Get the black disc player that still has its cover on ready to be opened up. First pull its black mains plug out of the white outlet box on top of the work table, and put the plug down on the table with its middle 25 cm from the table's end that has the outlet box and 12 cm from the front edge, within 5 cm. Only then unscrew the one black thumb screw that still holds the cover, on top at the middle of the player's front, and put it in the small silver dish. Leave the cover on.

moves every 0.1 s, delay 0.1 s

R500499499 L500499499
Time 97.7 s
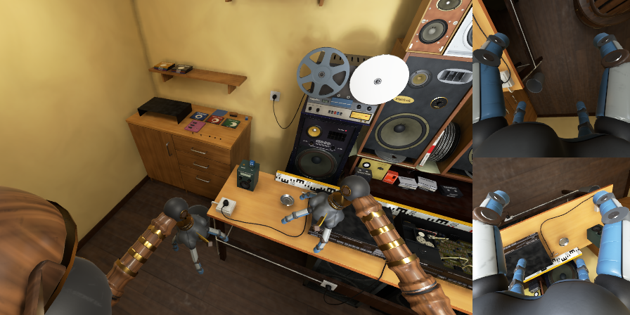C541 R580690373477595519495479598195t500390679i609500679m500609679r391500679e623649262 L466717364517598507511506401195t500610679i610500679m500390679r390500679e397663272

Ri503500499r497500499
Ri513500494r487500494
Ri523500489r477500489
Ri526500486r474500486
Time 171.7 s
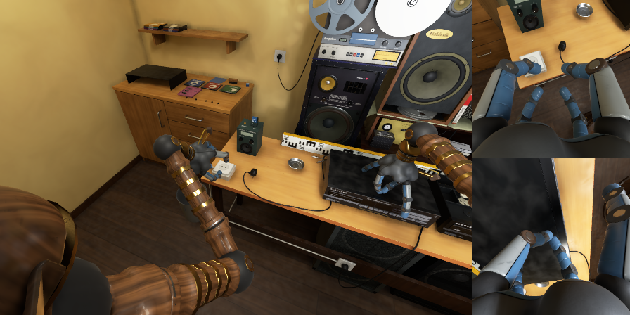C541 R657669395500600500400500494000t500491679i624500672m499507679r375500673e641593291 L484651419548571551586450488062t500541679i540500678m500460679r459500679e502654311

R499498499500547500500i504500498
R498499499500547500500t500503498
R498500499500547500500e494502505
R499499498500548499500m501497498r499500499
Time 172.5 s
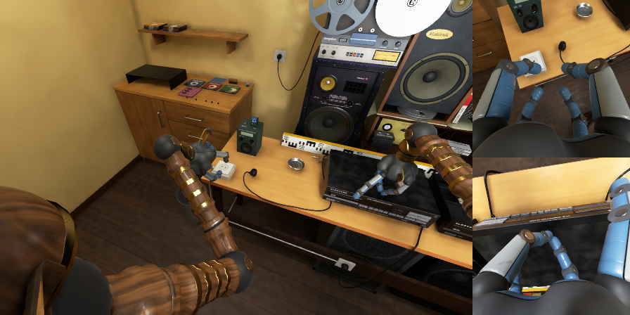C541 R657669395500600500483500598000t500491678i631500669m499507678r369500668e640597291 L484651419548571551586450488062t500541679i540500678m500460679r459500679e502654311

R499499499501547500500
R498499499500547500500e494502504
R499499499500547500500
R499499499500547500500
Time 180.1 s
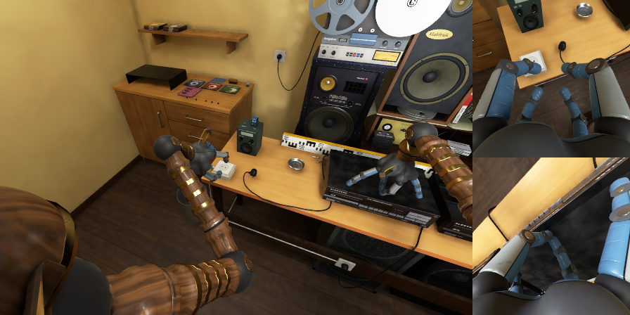C541 R657669395500600500543500590000t500491679i631500668m499507678r368500669e638600292 L484651419548571551586450488062t500541679i540500678m500460679r459500679e502655311

R498499499500547500500t500502498
R499499499500547500500m501497498
R499499499501547500500e495503505
R499499499501547500500
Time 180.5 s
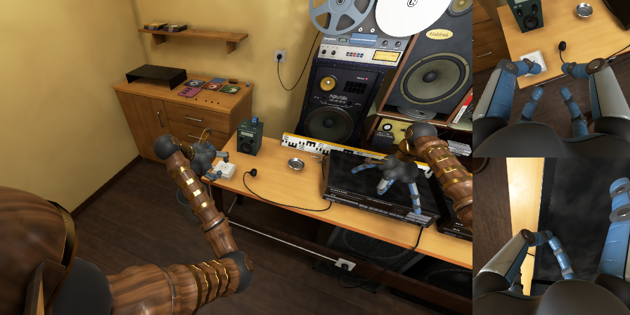C541 R657669395500600499588500547000t500490678i631500668m499507678r368500669e637602292 L484651419548571551586450488062t500541679i540500678m500460679r459500679e502654311

R499499498500547500500t500503499
R499499498500547500500
R499498499500548499500e487509507
R498499499500549499500
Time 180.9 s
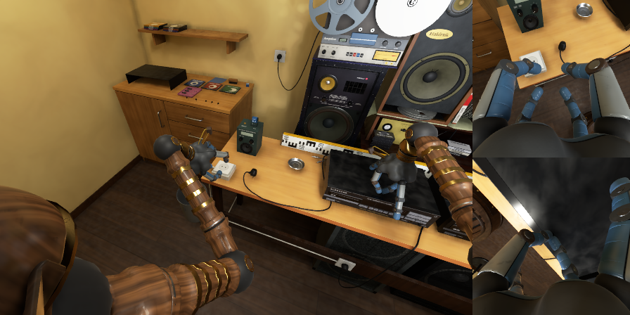C541 R657669395500600500597500477000t500490678i631500668m499507678r368500669e635605292 L484651419548571551586450488062t500541679i540500678m500460679r459500679e502654311

R498500499500549500500
R499499499500549500500
R499499499500549499500
R499499499500549499500m501498499
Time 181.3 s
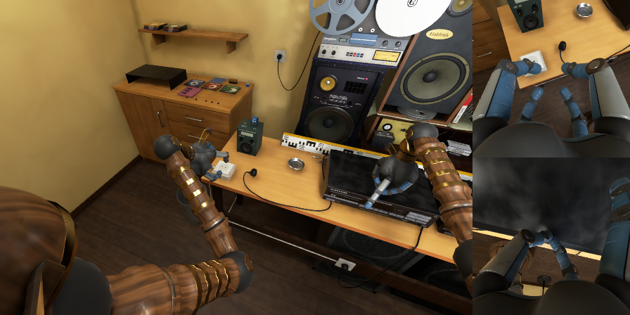C541 R657669395499600500555500416000t500491678i631500668m499507678r368500669e631609294 L484651419548571551586450488062t500541679i540500678m500460679r459500679e502654311

R498500499500546500500
R498503499500528500500
R499505499500506499500
R500503499500480499500t500502499e502494502
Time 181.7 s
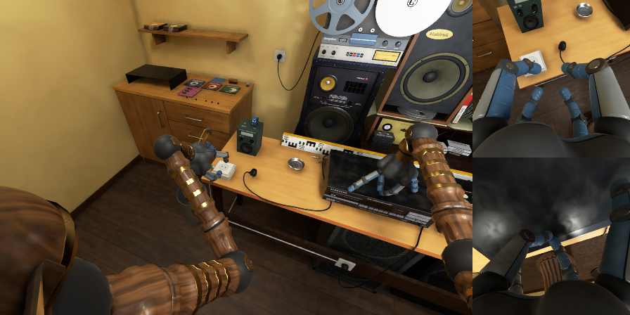C541 R657670395500600500495500400000t500491678i631500668m499507678r368500669e628612295 L484651419548571551586450488062t500541679i540500678m500460679r459500679e502654311

R499503499500459500500t500505497m501493496
R500503499500450500500t500509496i495500503m501489494r503500502e509488500
R500503499500449500500i493500504m501489494r506500503e511485499
R500503499500450500500i492500505m501488494r507500504
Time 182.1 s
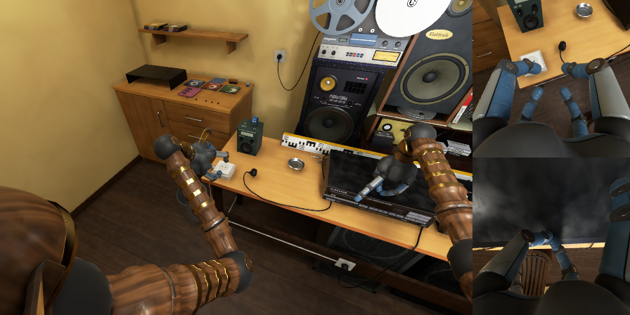C541 R657670395500600500543500410000t500491678i631500669m499506677r369500669e631609294 L484651419548571551586450488062t500541679i540500678m500460679r459500679e502654311

R499503500500451501500t500509495i493500504r507500504
R499503500500451501500i493500504r508500504
R499503499500451500500i493500504e503493501
R498503499500451500500i494500503r506500503
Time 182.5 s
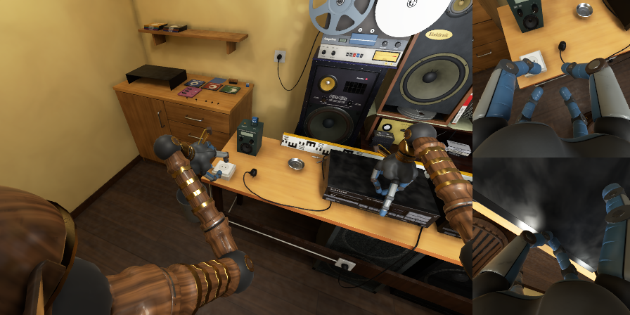C541 R657670395500600500593499462000t500492679i622500674m498506678r377500674e634606294 L484651419548571551586450488062t500541679i540500678m500460679r459500679e502654311

R498503499500452501500t500510495m502487493r504500502
R498503499500452501500
R498503499500451501500r502500501e502492502
R497504499500451501500
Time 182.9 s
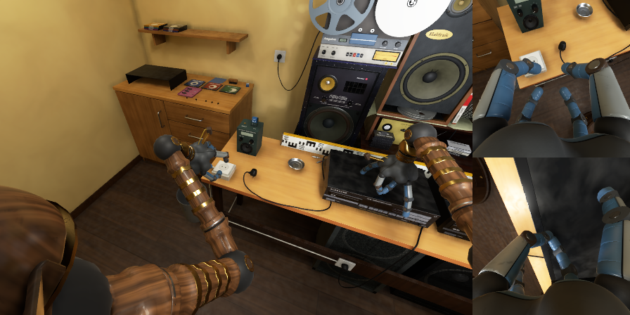C541 R657669395501600500594499533000t500492679i616500677m498506678r383500677e636604293 L484651419548571551586450488062t500541679i540500678m500460679r459500679e502654311

R498504499500451500500
R497504499500451500500
R497504499499452501500e498492504
R497504499499452501500e499491505
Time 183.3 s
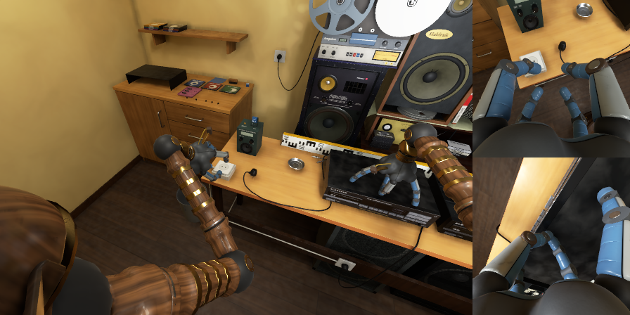C541 R657669395501600500540499592000t500492679i616500677m498506678r384500677e638600292 L484650419548571551586450488062t500541679i540500678m500460679r459500679e502654311

R498504498500451500500e500495504
R497504498500451500500e499497503
R497504498499451501500e497495505
R498504498499452501500e497495505
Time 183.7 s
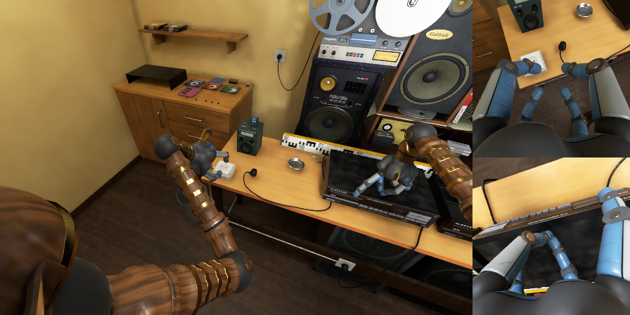C541 R657669396501600501478500597000t500492679i616500677m498506678r384500677e639599292 L484651419548571551586450488062t500541679i540500678m500460679r459500679e502654311

R498504498499452500500e497496503
R498504498500451500500e498496504
R498504498500451500500e498497505
R498504498499452500500e496497505
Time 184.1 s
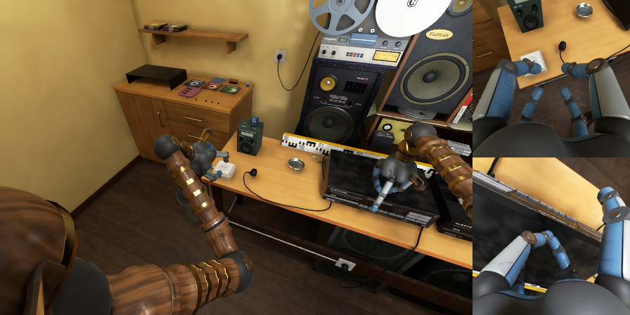C541 R657669396501600500419500558000t500492679i616500677m498506678r384500677e640596292 L484651419548571551586450488062t500541679i540500678m500460679r459500679e502655311

R499504498499452500500e497496504
R499504498500451500500e499496503
R499504498500451500500
R499504498499452500500
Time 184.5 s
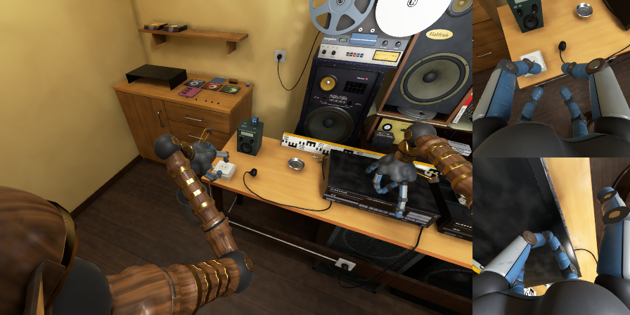C541 R657669396501600500402501480000t500492679i616500677m498506678r384500677e642594292 L484651419548571551586450488062t500541679i540500678m500460679r459500679e502654311

R499504498499452500500
R499504498500451500500
R499503498500454500500e500493502
R500500498500472500500
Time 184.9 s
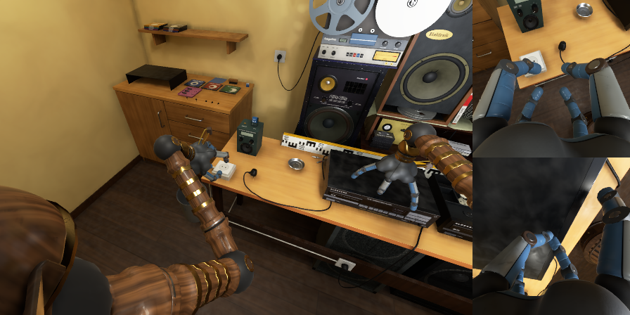C541 R657669395500600500439500420000t500492679i616500677m499506678r384500677e642592292 L484651419548571551586450488062t500541679i540500678m500460679r459500679e502655311

R500497498500490500500
hold
hold
R499498499
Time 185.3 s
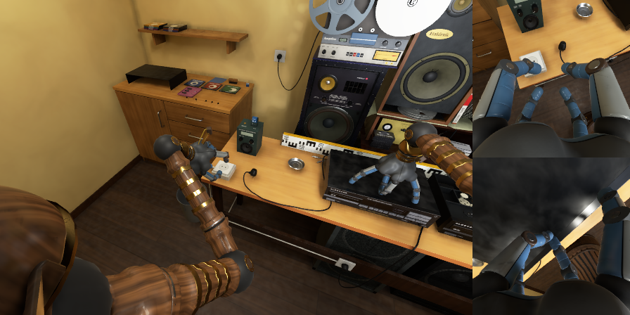C541 R657669395500600500453500412000t500492679i616500677m499506679r384500677e643591291 L484651419548571551586450488062t500541679i540500678m500460679r459500679e502654311

hold
R499498499500503500500t500509495
R499499499500520500500t500504496i507500496m501494495r493500496
R499499499500538500500t500494499i517500491m501506499r483500491
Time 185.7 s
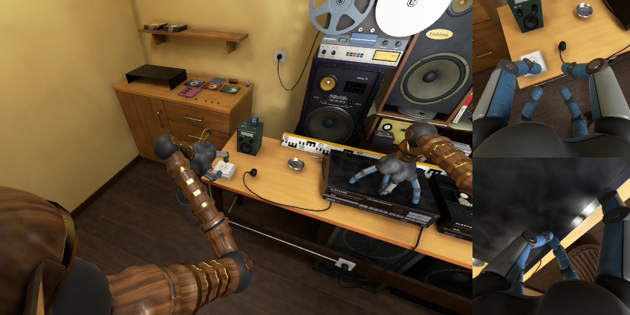C541 R657669395500600500452500412000t500492679i616500677m499506679r384500677e643591291 L484651419548571551586450488062t500541679i540500678m500460679r459500679e502654311

R498498499500546500500t500488499i523500487m501515500r477500486
R498498499500548500500t500488500i523500485m501515501r480500486
R499499498500548500500r486500489
R499499498500547500500i508500493r491500492
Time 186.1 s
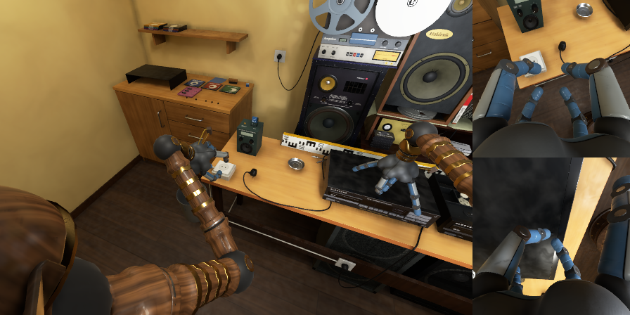C541 R657668395500600500405500468018t500480678i640500663m500518678r361500663e641594291 L484651419548571551586450488062t500541679i540500678m500460679r459500679e502654311

R499498499500547500500e494501506
R498498499500548500500i502500498r497500498
R499498499500548500500
R499499499500547500500
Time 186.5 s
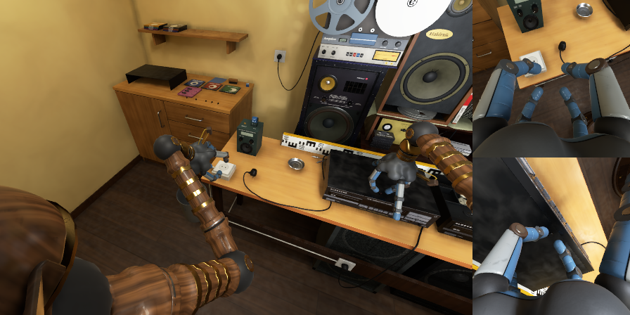C541 R657668395500600500405500531023t500479678i645500658m500521679r354500657e641595291 L484651419548571551586450488062t500541679i540500678m500460679r459500679e502654311

R499498499500547499500e495501505
R499498499500547500500
R499498499500547500500
R499499498500542500500
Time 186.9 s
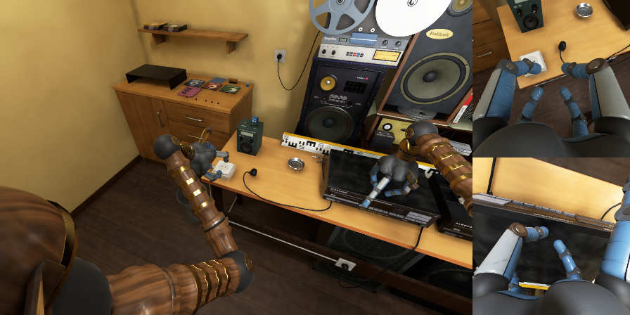C541 R657667395500600500450500586023t500478678i646500658m500522679r354500657e640596291 L484650419548571551586450488062t500541679i540500678m500460679r459500679e502654311

R498499498500524500500
R499498499
hold
hold
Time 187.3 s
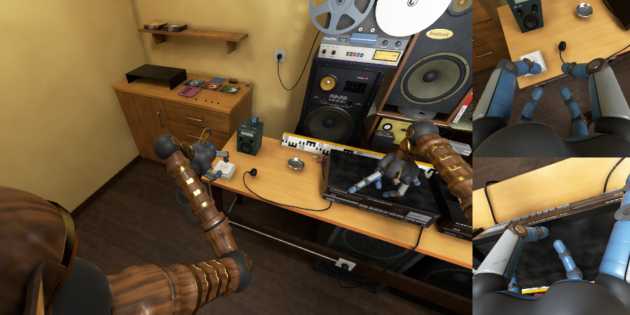C541 R657667395500600500487500599023t500479678i646500658m500522679r354500658e639598291 L484650419548571551586450488062t500541679i540500678m500460679r459500679e502654311

R499501499500519500500m500499500
R499502499500540500500t500504500m500496500
R498502499500547500500
R498500499500547500500t500504500m500495500
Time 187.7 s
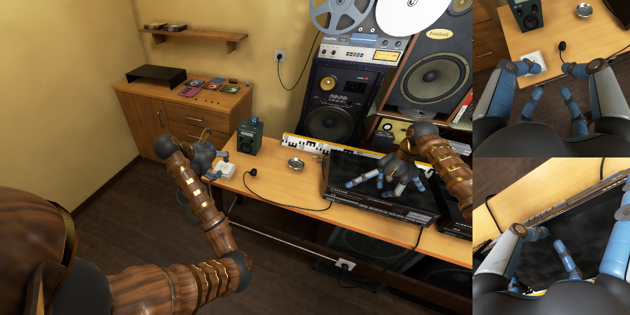C541 R657668395500600500525500597020t500480679i646500658m500520679r354500658e638601292 L484650419548571551586450488062t500541679i540500678m500460679r459500679e502654311

R499499499500547499500t500504500m500495500
R499499499500547499500t500504500m500495500e493502504
R499500498500547500500t500504500m500495500
R499499499500547500500t500504500m500495500
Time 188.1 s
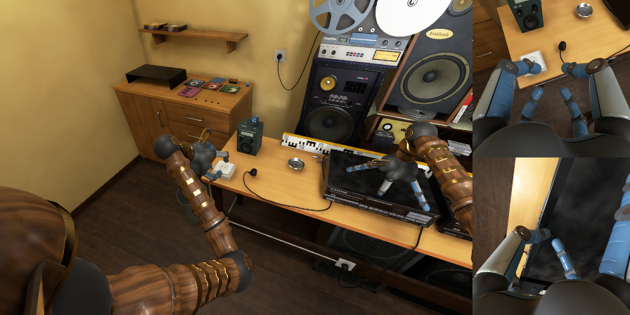C541 R657669395500600500578500563011t500485679i646500658m500515679r354500658e636603292 L484650419548571551586450488062t500541679i540500678m500460679r459500679e502654311

R499499499500547500500t500504500m500495500
R498498499501547499500t500504500m500494499e495503505
R499499498500548499500t500504500m500494499
R500499498500549500500t500504500
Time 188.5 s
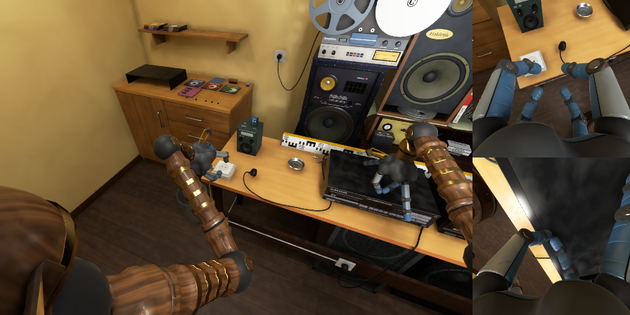C541 R657669395500600500599500486000t500490679i646500658m500509679r354500658e634606293 L484651419548571551586450488062t500541679i540500678m500460679r459500679e502654311

R498499499500549500500t500502499m500496498
R498499499500549499500t500504498i496500504m500494497r503500502e493502505
R498499499500549499500i492500506r505500504
R500498499501549500500m500494497r506500505
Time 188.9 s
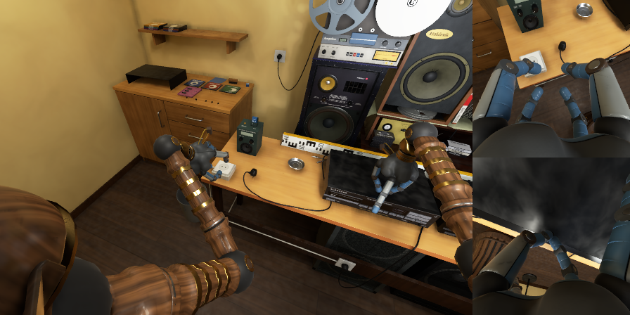C541 R656669395500600500570500428000t500491679i645500658m500507679r355500658e632608294 L484651419548571551586450488062t500541679i540500678m500460679r459500679e502654311

R499499499501549500500i495500504r508500506
R499500499500546500500i494500504r508500506
R498503499499528500500r507500505
R499505499500506499500i494500504r505500503
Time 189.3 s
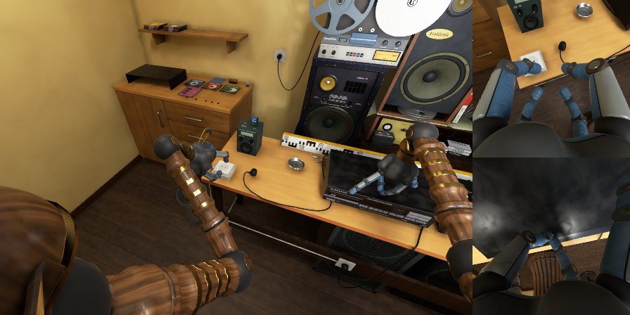C541 R657669395499600500498500400000t500491679i636500665m500507679r364500666e628611295 L484650419548571551586450488062t500541679i540500678m500460679r459500679e502654311

R499504499500480499500t500503498m500495497r503500502
R499504499500459500500t500507496m500491495
R500504499500450500500t500509495i494500504m500487493r506500504e508488500
R500504500500449500500i492500505r508500505e513483497
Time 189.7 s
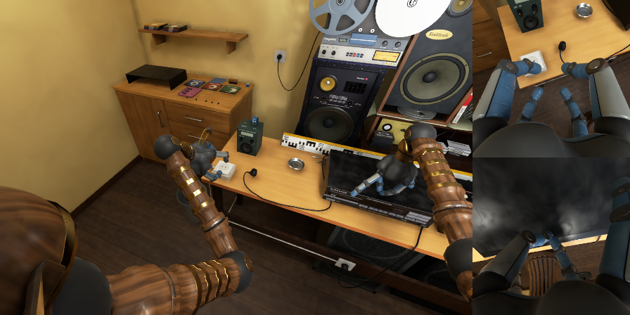C541 R657669395500600500525500403000t500491679i632500668m500506678r368500668e629611295 L484650419548571551586450488062t500541679i540500678m500460679r459500679e502654311

R499504499500450500500i492500505r508500505e510486499
R499504499500451501500i491500505r509500505e504492499
R498504500500451501500i492500504r508500504e501494501
R498504500500451501500e501493502
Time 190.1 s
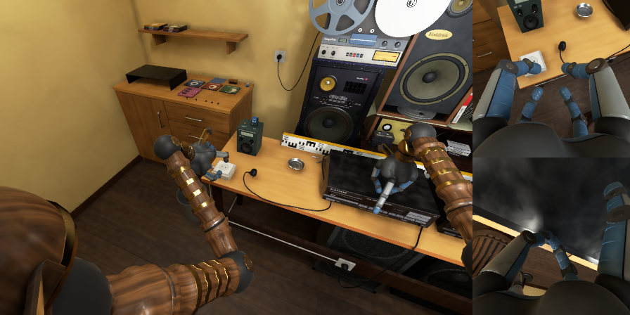C541 R657669395501600500584499446000t500491679i624500673m499506679r376500673e634606293 L484651419548571551586450488062t500541679i540500678m500460679r459500679e502654311

R498504499500451501500i495500502r505500502e501494502
R498504499500451501500e500495502
R497504499500451500500e501495502
R497504499500452500500e501494502
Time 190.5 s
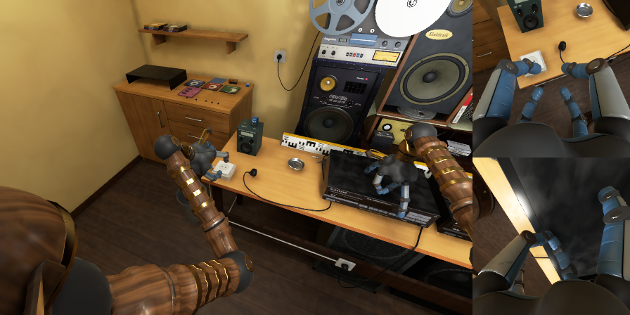C541 R657669395501600500599499516000t500491679i617500676m499506679r383500676e636603293 L484651419548571551586450488062t500541679i540500678m500460679r459500679e502654311

R497504499500452501500
R497504499499451501500
R497504498499451501500
R497504498500451501500
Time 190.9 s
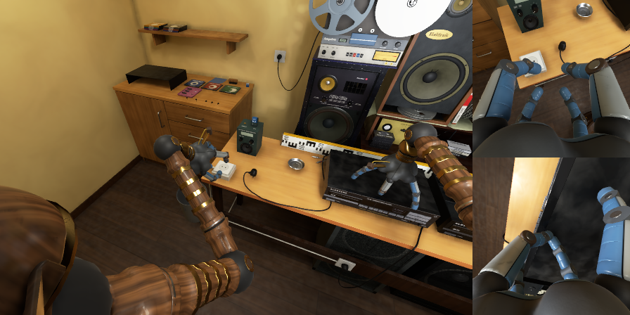C541 R657669396501600500556500583000t500491679i616500677m498506679r384500677e638600292 L484651419548571551586450488062t500541679i540500678m500460679r459500679e502655311

R497504498500451500500e501494503
R497504498499452500500
R498504498499452501500
R498504498499451501500
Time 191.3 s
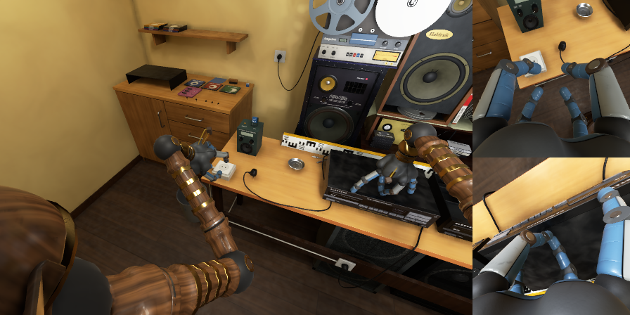C541 R657669396501600500487500599000t500491679i616500677m498506679r384500677e639598292 L484651419548571551586450488062t500541679i540500678m500460679r459500679e502655311

R498504497500451500500
R498504497500452500500e500495503
R499504498499452500500e498492504
R499504498499451500500
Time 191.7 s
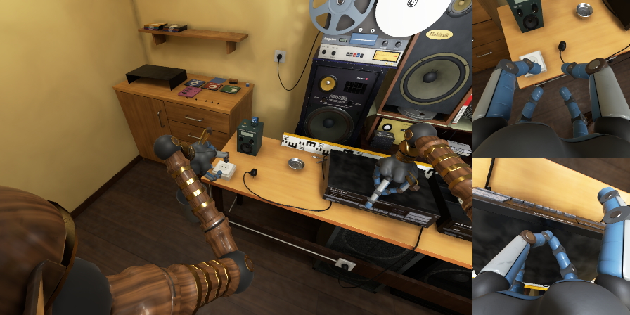C541 R657669396500600501431500572000t500491679i616500677m498505678r384500677e640597291 L484651419548571551586450488062t500541679i540500678m500460679r459500679e502655311

R499504498499451500500
R499504498500452500500
R499504498500452500500
R500504498500451500500e498496505
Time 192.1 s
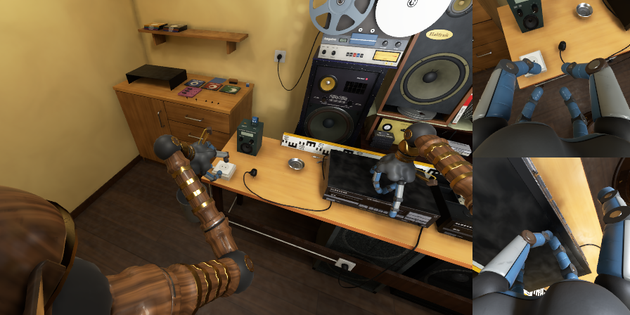C541 R657669396500600500400500499000t500491679i616500677m499505678r384500677e641595292 L484651419548571551586450488062t500541679i540500678m500460679r459500679e502654311

R500504498500451500500e499494504
R500504498500452500500e498496504
R500504498500452500500e497498506
R500503499500455500500e497495505
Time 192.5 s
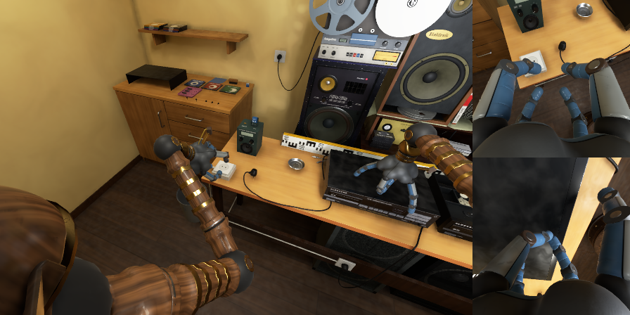C541 R657669395500600500426500433000t500491679i616500677m499506679r384500677e642592292 L484651419548571551586450488062t500541679i540500678m500460679r459500679e502655311

R500500499500471500500
R500497499
R499497498
Rt500509495
